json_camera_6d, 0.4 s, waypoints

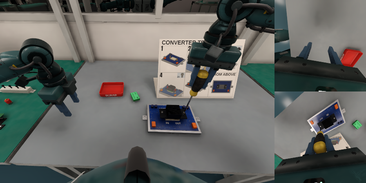R 204 -28 372, 1 73 68, -94 -23 25, 29. L -250 56 424, 1 73 68, 4 -68 73, 56. Base. Head 0 43. Camera 1249, 0 -73 -68
{"right": {"position": [0.204, -0.028, 0.372], "rotation": [-0.339, 0.643, -0.687, -0.941, -0.227, 0.252], "gripper": 0.029}, "left": {"position": [-0.250, 0.056, 0.424], "rotation": [-0.999, -0.022, 0.035, 0.041, -0.684, 0.728], "gripper": 0.056}, "base": [0.000, 0.000, 0.000], "head": [0.000, 0.750]}

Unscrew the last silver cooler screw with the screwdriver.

{"right": {"position": [0.203, -0.029, 0.372], "rotation": [-0.963, 0.186, -0.197, -0.271, -0.652, 0.708], "gripper": 0.000}, "left": {"position": [-0.250, 0.056, 0.425], "rotation": [-0.999, -0.022, 0.036, 0.041, -0.684, 0.728], "gripper": 0.056}, "base": [0.000, 0.000, 0.000], "head": [0.000, 0.749]}
